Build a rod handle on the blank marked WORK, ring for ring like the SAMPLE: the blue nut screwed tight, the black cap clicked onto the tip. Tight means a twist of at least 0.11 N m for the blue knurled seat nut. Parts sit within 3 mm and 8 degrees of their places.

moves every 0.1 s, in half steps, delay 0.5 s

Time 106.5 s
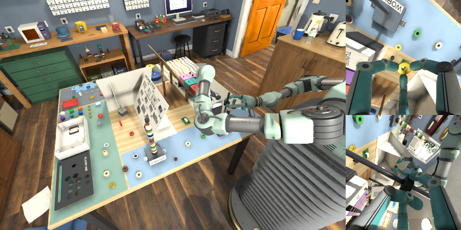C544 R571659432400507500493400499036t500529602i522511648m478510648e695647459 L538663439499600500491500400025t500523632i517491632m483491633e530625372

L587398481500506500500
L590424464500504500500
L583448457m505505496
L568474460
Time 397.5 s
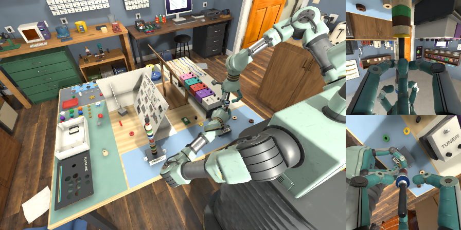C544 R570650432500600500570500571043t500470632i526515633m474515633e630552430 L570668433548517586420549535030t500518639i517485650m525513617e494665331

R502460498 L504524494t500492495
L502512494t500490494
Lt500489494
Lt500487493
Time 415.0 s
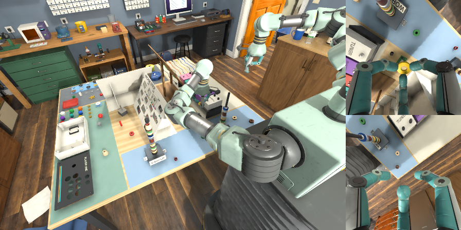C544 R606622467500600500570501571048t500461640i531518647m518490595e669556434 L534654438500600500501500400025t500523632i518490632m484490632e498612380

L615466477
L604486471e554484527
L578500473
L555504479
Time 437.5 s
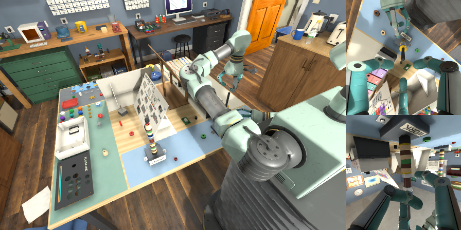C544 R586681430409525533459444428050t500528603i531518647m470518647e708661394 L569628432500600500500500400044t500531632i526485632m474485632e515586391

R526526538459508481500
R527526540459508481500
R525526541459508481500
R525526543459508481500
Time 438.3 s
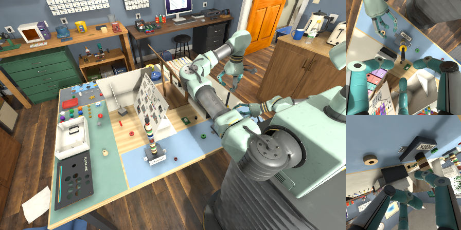C544 R596692445421558521439429466050t500528602i531518647m470518647e707640416 L569628432500600500500500400044t500531632i526485632m474485632e515586391

R513512521475504490500
R509508513482504493500
R504502508
R502502502494502496500
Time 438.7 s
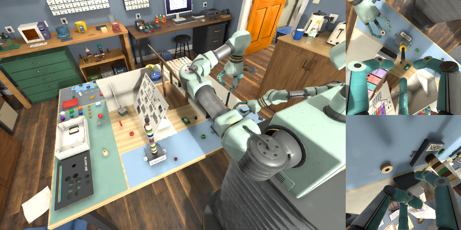C544 R600697451428569511431430484050t500528603i531518647m470518647e705634421 L569628432500600500500500400044t500531632i526485632m474485632e515586391

R500500500
hold
hold
hold
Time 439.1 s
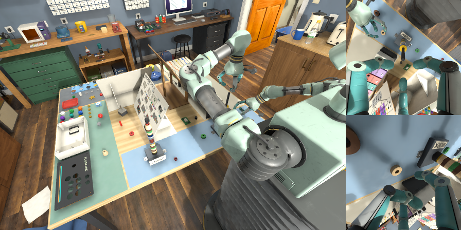C544 R603700456433574501426433497050t500528602i531518647m470518647e701632425 L569628432500600500500500400044t500531632i526485632m474485632e515586391

hold
hold
R498514496
R498534494
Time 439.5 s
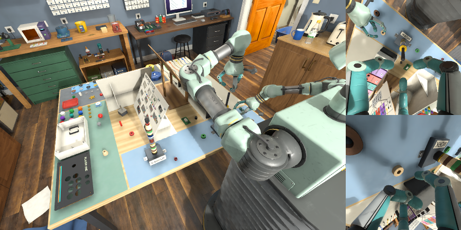C544 R603701457434575499425434500050t500528603i531518647m470518647e700632425 L569628432500600500500500400044t500531632i526485632m474485632e515586390

R498548494
R500548494
R500538496
R500528496
R500514496
R500506496
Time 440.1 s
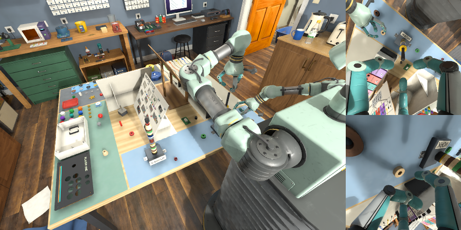C544 R603704457434575500425434500050t500528603i531518647m470518647e700633425 L569628432500600500500500400044t500531632i526485632m474485632e515586390

hold
hold
hold
Ri496498501m504498501
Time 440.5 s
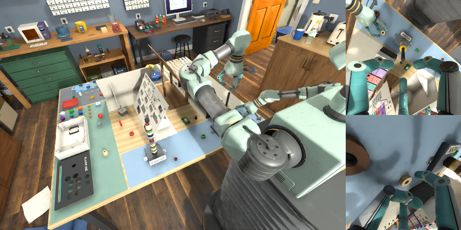C544 R603711456434575499425434500050t500528602i531518647m470518647e698638424 L569628432500600500500500400044t500531632i526485632m474485632e515586391

hold
Ri496498501m504497501
Ri495497500m505497500
Ri495497500m505497500
Ri495496500m506497500
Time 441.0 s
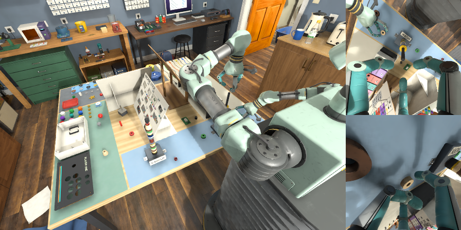C544 R603712456434575500425434500050t500528603i531518647m470518647e697638424 L569628432500600500500500400044t500531632i526485632m474485632e515586391

Ri494496500m506496500
Ri494496499m506496499
Ri493496498m508495497
R500498498i493497498m509495497
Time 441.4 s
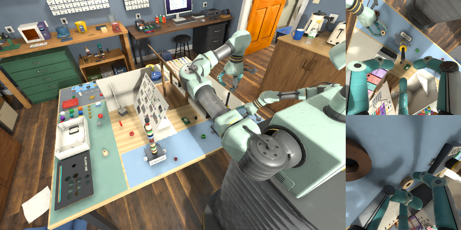C544 R603712456434575499425434500042t500528603i526515648m475515648e697638424 L569628432500600500500500400044t500531632i526485632m474485632e515586391

Rm510496497
Rm510498496
Rm511499496
R500494496m511500496 L496498496
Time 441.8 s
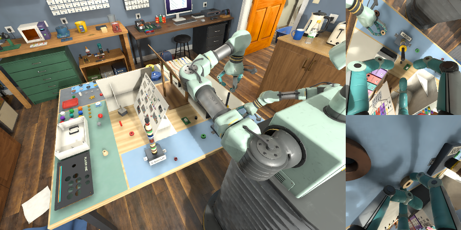C544 R603712456434575500425434500036t500528602i522512648m479512648e697638424 L569628432500600500500500400044t500531632i526485632m474485632e515586391

R498478496 L481498487
R498454496 L461498478
R492426495 L434496466
R487406489 L411496455e425508457
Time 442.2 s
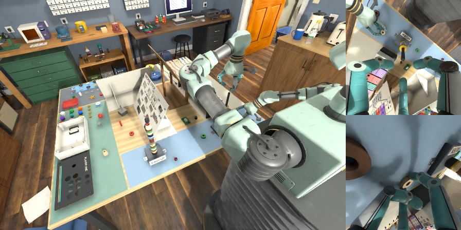C544 R603712456434575500425434500034t500528603i523511648m480510648e697638424 L569628432500600500500500400044t500531632i526485632m474485632e515586391

R481386483 L392498447e412510443
R477372477 L384498443e408516434
R474364476 L388498445e414514431
R472362476 L399498450e428512436
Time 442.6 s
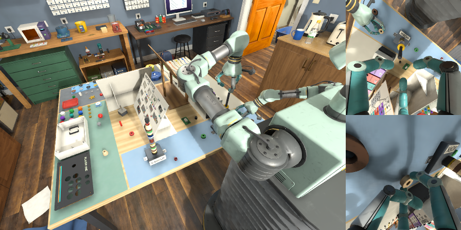C544 R603706456434575500425434500035t500528602i524510649m482511647e699635425 L564628430500600500500500400044t500531632i526485632m474485632e509586388

R474362476 L419498461e445510447
R474362476 L440498470
R474362476 L465498482
R472362476
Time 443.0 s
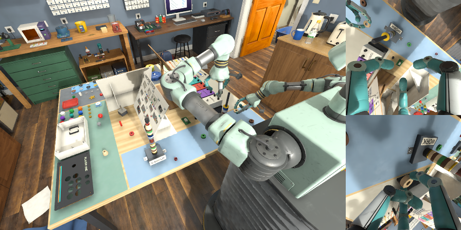C544 R600689454434575500425434500035t500528603i524510649m482511647e701629426 L548628422500600500500500400044t500531632i526485632m474485632e497587380

R470362474 L496498494
R466364470
R453376461
R441392450
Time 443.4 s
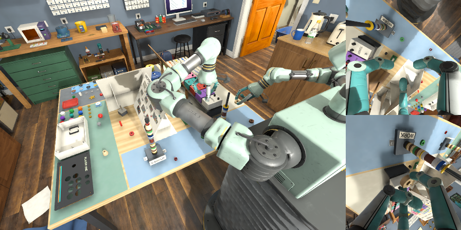C544 R595665450434575500425434500035t500528602i524510649m482511647e702618429 L534628416500600500500500400044t500531632i526485632m474485632e486588369

R430420438
R428448438
R441474448e435474526
R455492461e453486519
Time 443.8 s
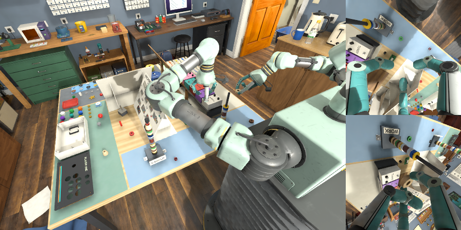C544 R589640445434575500425434500035t500528602i524510649m482511647e697605434 L533628415500600500500500400044t500531632i526485632m474485632e485588368

R472500476
R485502483
R493504490 L502498498
R496506492
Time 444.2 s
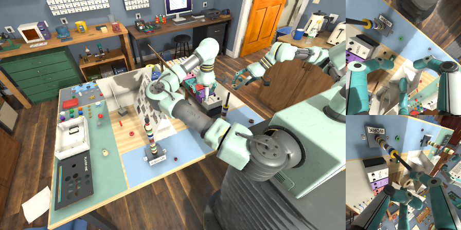C544 R579630436434575500425434500035t500528603i524510649m482511647e688599439 L533628415500600500500500400044t500531632i526485632m474485632e485588368

R498504496
R500504496
R500504498
R500504498
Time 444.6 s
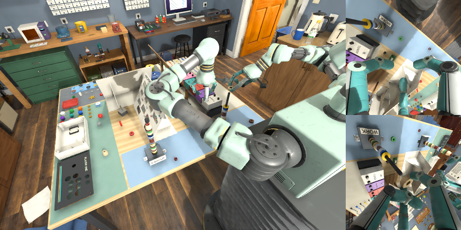C544 R574630432434575500425434500035t500528602i524510649m482511647e681597441 L533628415500600500500500400044t500531632i526485632m474485632e485588368

R500504498
hold
hold
R502500496
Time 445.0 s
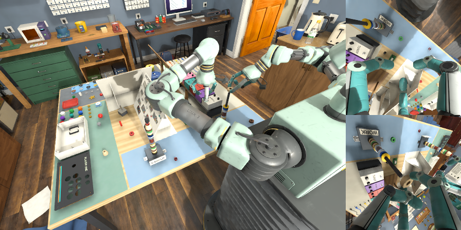C544 R574631432434575500425434500035t500528603i524510649m482511647e681598442 L533628415500600500500500400044t500531632i526485632m474485632e485588368

hold
hold
R500498498
hold
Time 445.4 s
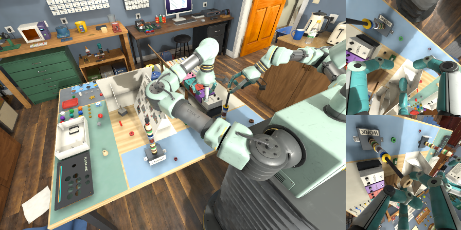C544 R574632432434575500425434500035t500528602i524510649m482511647e681598442 L533628415500600500500500400044t500531632i526485632m474485632e485588368

hold
hold
L502498498
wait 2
R498498500494500498500
R496502502490500499500
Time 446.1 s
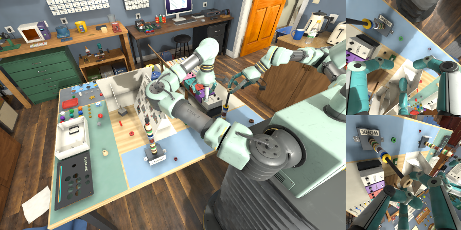C544 R574632432434575500425434500035t500528603i524510649m482511647e681599442 L533628415500600500500500400044t500531632i526485632m474485632e485588368

R496508502488500499500
R496516502
R498522500
R500526498498500500500
R502538496 L500496498
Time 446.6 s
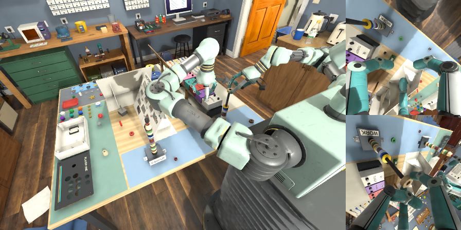C544 R574632432434576498424434501035t500528603i524510649m482511647e681599442 L533628415500600500500500400044t500531632i526485632m474485632e485588368

R502552496
R500570498
R500582498 L500498498
R500580498
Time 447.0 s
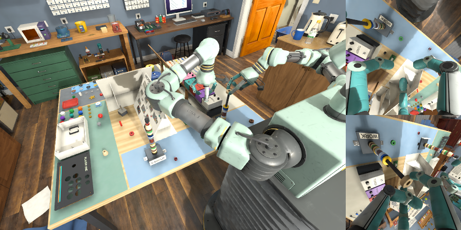C544 R573636433435576495424435504035t500528603i524510649m482511647e681601442 L533628416500600500500500400044t500531632i526485632m474485632e485588368

R500568496
R500550496
R500536496
R500520498
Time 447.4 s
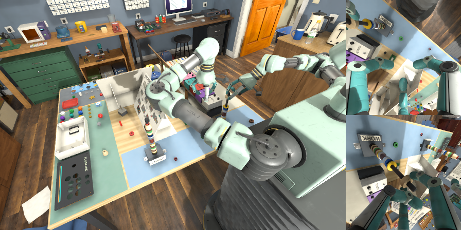C544 R573647433435576494424435504035t500528602i524510649m482511647e681609441 L533628416500600500500500400044t500531632i526485632m474485632e485588368

hold
hold
hold
Ri505503500m495503500
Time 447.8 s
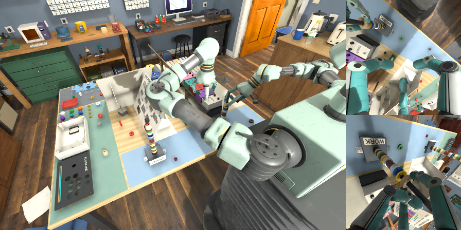C544 R573657433435576494424435504034t500528603i524510649m482511647e682615440 L533628416500600500500500400044t500531632i526485632m474485632e485588368

Rm496502499
Ri504503499m496502499
Ri504503500m495503500
Ri503504499m494503500
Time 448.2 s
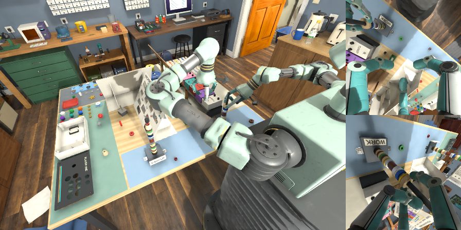C544 R573659433435576494424435504035t500528602i524510649m482511647e682616439 L533628416500600500500500400044t500531632i526485632m474485632e485588368

Ri502504499m494503501
Rm494503501
Rm496502500
hold
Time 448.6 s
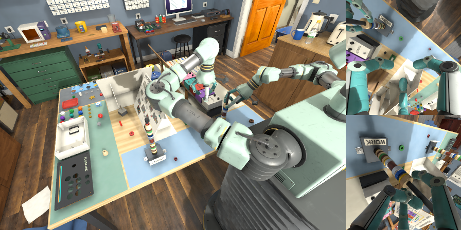C544 R573659433435576494424435504041t500528603i529513648m478513646e682616439 L533628416500600500500500400044t500531632i526485632m474485632e485588368

hold
R520494497 L486492503
R540490498 L471488512
R564478498 L453480521e495486490
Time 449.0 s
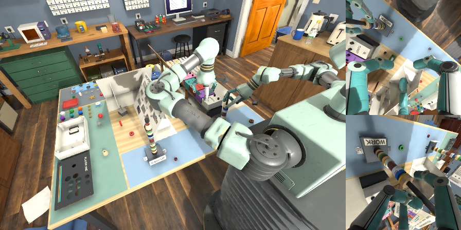C544 R573659433435576494424435504049t500528602i531517647m471517647e682616439 L533628416500600500500500400044t500531632i526485632m474485632e485588368

R574462497 L442476528
R560432496502502500500 L436474530
R538400496502506500500 L438474528
R512378495502506500500 L445478523
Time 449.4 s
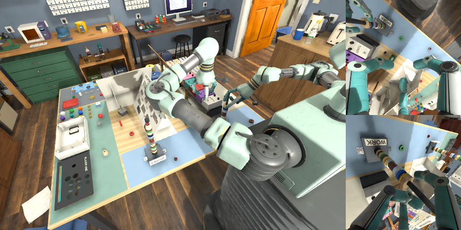C544 R576658433435576494424435504050t500528602i531517647m470517646e684616439 L531628417500600500500500400044t500531632i526485632m474485632e484588367

R496370494502508498500 L457484519e502486498
R475372488502508498500 L473490510e502484498
R455382479502510500500 Le502490500
R426406467502510500500
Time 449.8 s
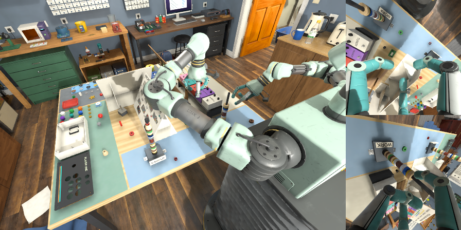C544 R586651433434575495425435504050t500528603i531517647m470517646e694612435 L522624421500600500500500400044t500531632i526485632m474485632e484586366

R401434458502510500500
R385464451502510500500
R377486450502510500500
R377508450502508500500 L500498498
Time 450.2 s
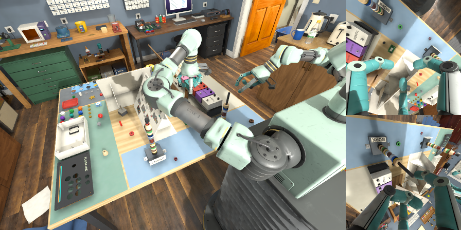C544 R585630432435576500424435507050t500528602i531517647m470517646e693599437 L515622425500600500500500400044t500531632i526485632m474485632e483583365

R383528451502508500500
R399556456502510502500
R418582463502512502500
R444606473502510502500
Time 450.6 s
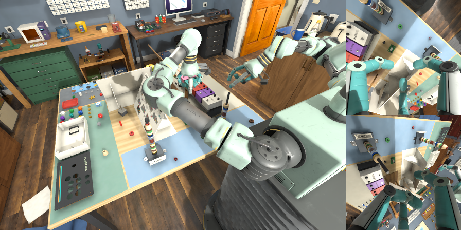C544 R568619426435576504425435511050t500528603i531517647m470517646e675587442 L515622425500600500500500400044t500531632i526485632m474485632e483582365

R469620484502510502500
R487628491502508500500
R500630496502508500500
R502630496502508500500
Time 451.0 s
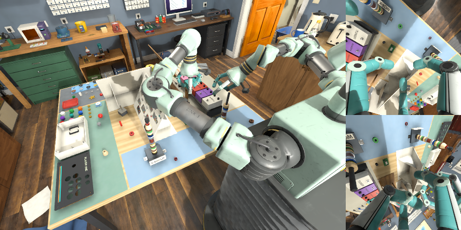C544 R546628418436576509425435515050t500528602i531517647m470517646e646587445 L515622425500600500500500400044t500531632i526485632m474485632e483582365

R504630498502508502500
R504630498502508502500
R504632498502508500500
R504630498502508500500
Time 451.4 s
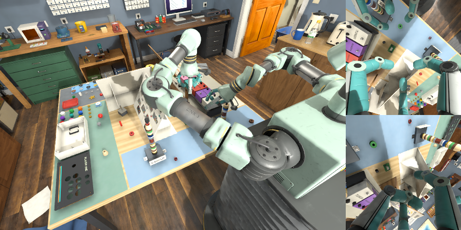C544 R542649416437576513426435519050t500528603i531517647m470517646e638603445 L515622425500600500500500400044t500531632i526485632m474485632e483582365

R504626496502508500500
R504614496502508500500
R504600498502506500500
R502574498502504500500
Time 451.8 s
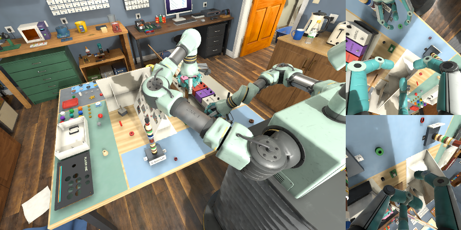C544 R542669416437576517427435521050t500528602i531517647m470517646e638618443 L515622425500600500500500400044t500531632i526485632m474485632e483582365

R502552498e501532484
R502530498e500516492
R502518498500502500500e500508496
R502508500
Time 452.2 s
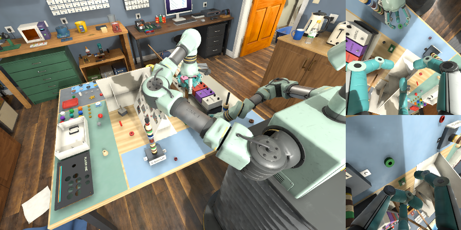C544 R542691416438576520428435524050t500528603i531517647m470517646e640636438 L515622425500600500500500400044t500531632i526485632m474485632e483582365

hold
hold
hold
hold
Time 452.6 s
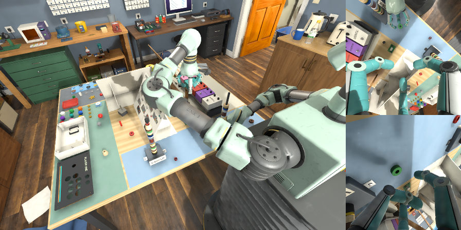C544 R542700416439576521428435524050t500528603i531517647m470517646e640644434 L515622425500600500500500400044t500531632i526485632m474485632e483583365

hold
hold
R504496500
L504496498
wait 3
R502516498500500502500
